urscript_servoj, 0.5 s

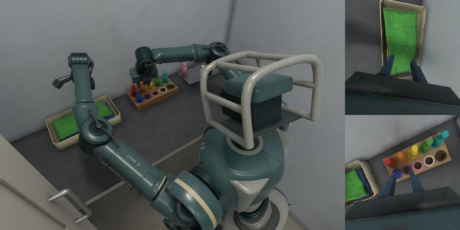R joints 109 15 -92 77 -95 95 -96, 565 -69 132, 35 -15 -93, -41 -91 -1, 37. L joints 114 14 -106 44 -80 91 96, 647 189 154, 23 14 -96, 91 -39 16, 44. Torso joints 247. Base. Camera -73 391 781, 47 -47 -75, -72 -69 -2
servoj([1.9029, 0.2703, -1.6007, 1.3420, -1.6597, 1.6575, -1.6779]) # right
rq_move(170) # right
servoj([1.9821, 0.2465, -1.8581, 0.7766, -1.4042, 1.5926, 1.6690]) # left
rq_move(153) # left
set_torso([0.247])
set_base([0.000, 0.000, 0.0000])

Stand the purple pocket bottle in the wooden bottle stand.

servoj([1.9221, 0.5490, -1.5992, 1.5698, -1.6614, 1.6842, -1.6834]) # right
